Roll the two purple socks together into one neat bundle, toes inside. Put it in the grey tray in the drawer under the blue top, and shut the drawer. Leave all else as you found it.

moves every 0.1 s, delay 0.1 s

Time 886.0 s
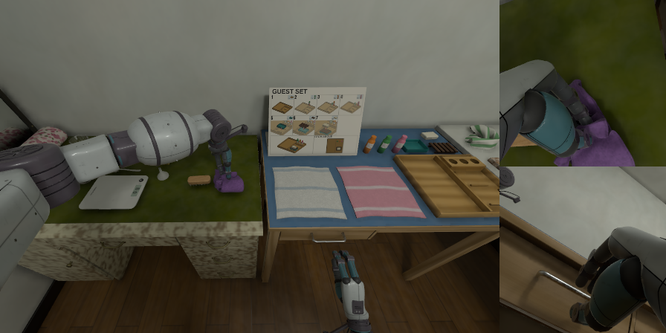C546 R577684313499523597500403523026t522534653i530581655m506581655e634623194 L477657392521588457539453421003t519456654i530433654m506433654e391574316 E500546

L499500499509500504500t502507499i500488500m500487501
L498500501508500504500t502513500i500484500m500485501
L499500502508500504500t501515500i500484500m500486500
L499501502508500504500i500491500m500494500
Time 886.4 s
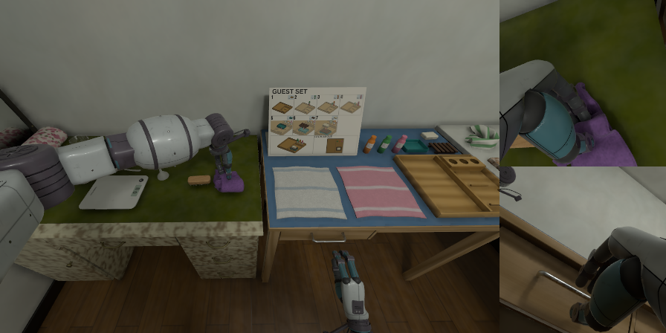C546 R577684313499522597500403522026t522534653i530581655m506581655e634623194 L476657393516593468541464416024t521464653i530420654m506419655e390574315 E500546

L500501501508500504500t500503500i500498500e498497500
L500500501509500504500
L499500502509500505500t500499500
L499501502508500505500t500499500
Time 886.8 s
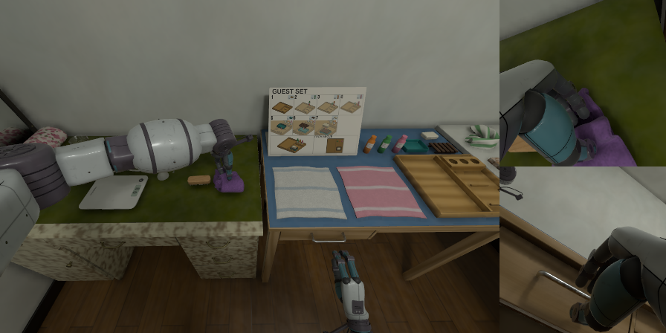C546 R577684313499523597500403523026t522534653i530581655m506581655e634622194 L475657394510597479543477412034t521469653i530415654m506416654e388573315 E500546

L500500502508500504500
L500498501508500504500t500502500i500498500m500498500
L499491501t500504500i500496500m500496500
L499481501502501501500t500504500e497489502
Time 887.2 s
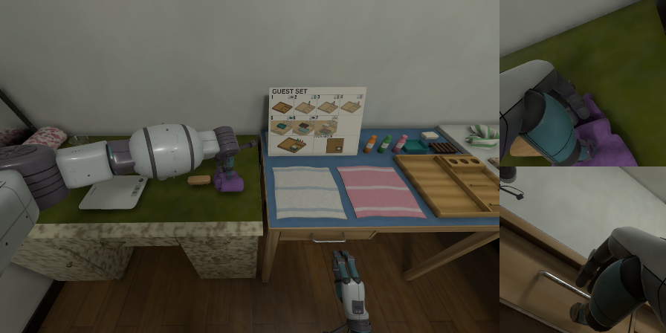C546 R577684313499523597500403523026t522534653i530581655m506581655e634622194 L475657395504599490544489411035t521470653i530415654m506415654e388573314 E500546

L500475499502502500500e493485501
L502476494503505501500
L506482485504509501500t500499500
L510487478506513502500t500499500
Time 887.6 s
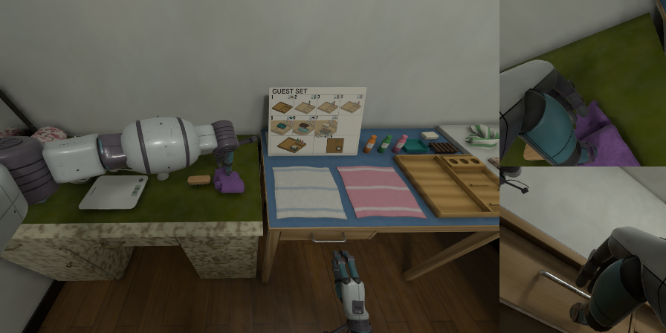C546 R577684313499523597500403523026t522534653i530581655m506581655e634622194 L475648394503600494539493408041t521473653i530412654m506412654e386569314 E500546

L511492474507515502500
L511494473507515502500e486496491
L511495473507515502500e486495492
L510495476507514502500e487496492
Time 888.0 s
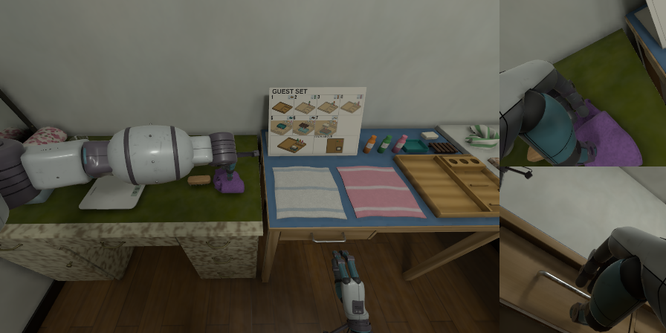C546 R577684313499522597500403522026t522534653i530581655m506581655e634623194 L479644384500600504520504402040t521472653i530412654m506412654e380568311 E500546

L506498483504509501500
L502498494
hold
hold
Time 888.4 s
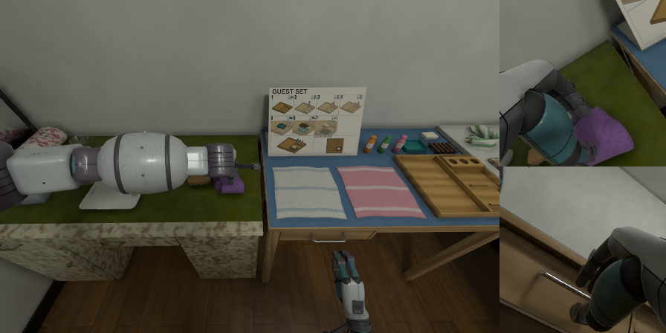C546 R577684313499523597500403523026t522534653i530581655m506581655e634623194 L481643379499600509509509401040t521472653i530412654m506412654e376566309 E500546

hold
hold
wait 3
L500503499501501500500
L500514497504502501500
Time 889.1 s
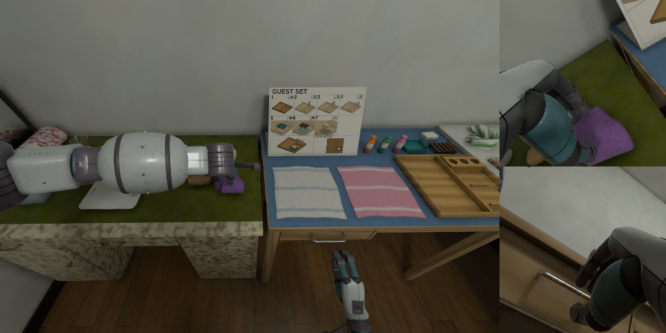C546 R577684313499523597500403523026t522534653i530581655m506581655e634623194 L481643379499600509510509401040t521472653i530412654m506412654e376566309 E500546

L500526495508504501500
L500532496508504500500
L499530497507503500500
L499528499
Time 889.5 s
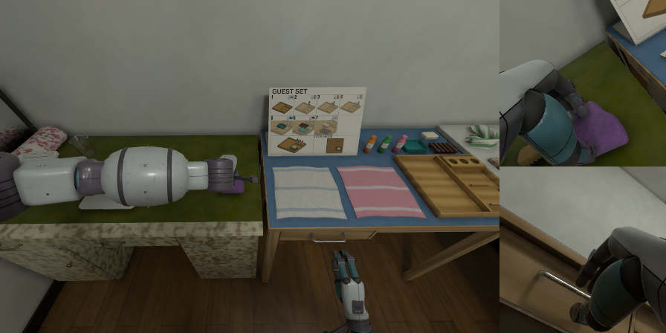C546 R577684313499523597500403523026t522534653i530581655m506581655e634623194 L481651378499599517505517402040t521472653i530412654m506412654e376572307 E500546

L500525499502501500500
L500517501
L500508500
L500502500i500501500
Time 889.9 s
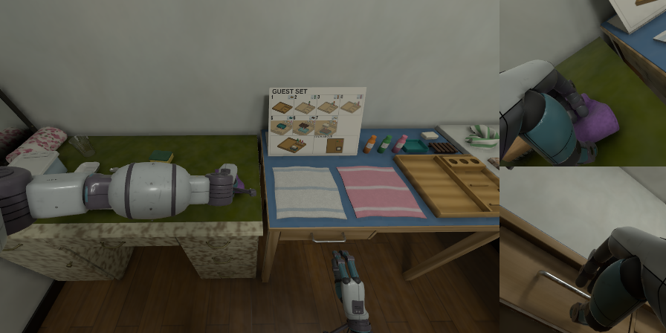C546 R577684313499523597500403523026t522534653i530581655m506581655e634622194 L481661378499598521504521402040t521472653i530412654m506412654e377579305 E500546

hold
hold
L500502501t500499500i500501500m500501500
L500502502t500495500i500504500m500504500
L500501503
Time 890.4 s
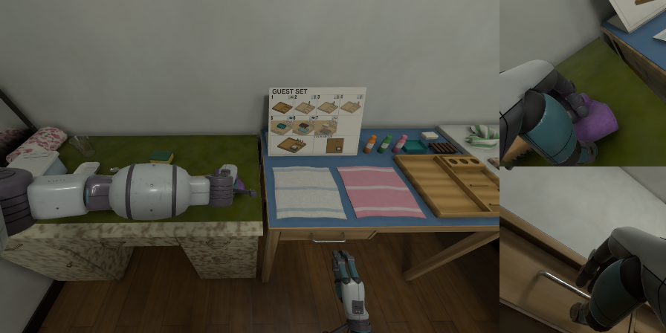C546 R577684313499523597500403523026t522534653i530581655m506581655e634623194 L481661378499598521504521402040t521472653i530412654m506412654e377579305 E500546

L499501503499500500500t500496500i500504500m500504501
L499501504498500500500t500496500i500504500m500504501
L499502504497500500500t500496500i500504500m500504500
L500502504497500500500i500504500m500505500
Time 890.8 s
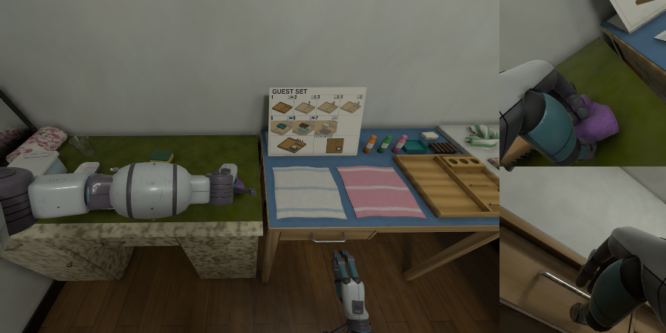C546 R577684313499523597500403523026t522534653i530581655m506581655e634623194 L481661379499598520504520402030t521467653i530417654m506417654e377579305 E500546

L500502504497500499500t500496500i500505500m500504500
L499501504496500499500t500496500m500504501
L499502504496500500500t500496500i500505500m500504501
L499502504495500500500t500496500i500505500m500504501
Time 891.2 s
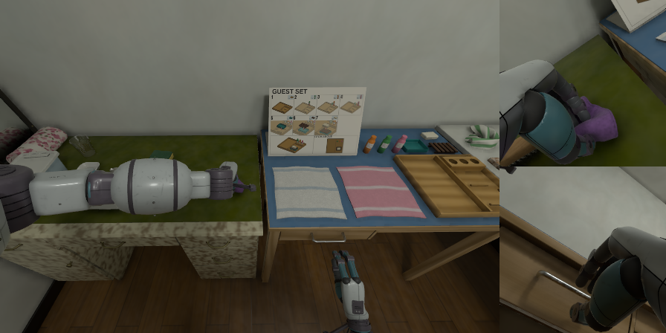C546 R577684313499523597500403523026t522534653i530581655m506581655e634623194 L481661381499599517504517401020t522463653i530422655m506422654e377578306 E500546

L499502505495500500500t500495500i500505500m500504500
L499502505494500499500t500495500i500505500m500504500
L500502505494500499500t500495500i500505500m500504501
L499502504493499499500t500494500i500505500m500504501
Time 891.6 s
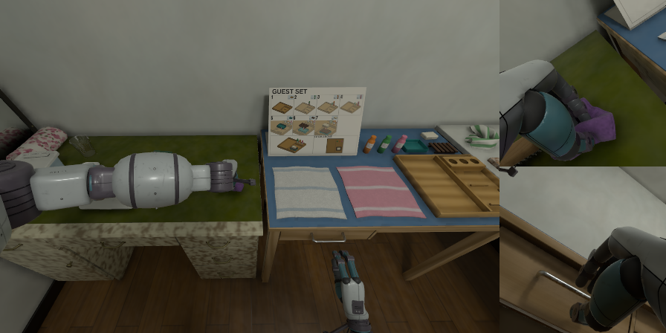C546 R577684313499523597500403523026t522534653i530581655m506581655e634623194 L481661382499599511503511401011t522459654i530427655m506428654e378576307 E500546

L499503504493500500500t500493500i500506500m500504501
L500503503493500500500t500497499i500507500m500505500
L500503501495500500500i500508499m500505500
Lt500492498i500505499m500501500
